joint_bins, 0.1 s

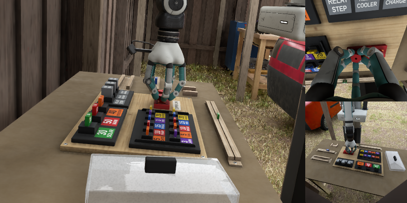R joints -15 39 123 0 18 167, 464 109 909, 0 0 -100, -88 -48 0, 27, tips 0 -20 147, 19 -8 148, 13 18 147, -14 17 147, -20 -7 147. Torso joints 814. Base. Camera 518 1090 1153, -3 -96 -26, -100 0 8

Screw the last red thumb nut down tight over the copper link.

128 128 128 128 128 127 44 128 127 128 129 127 128 128 128 128 127 129 128 127 127 128 128 128 128 128
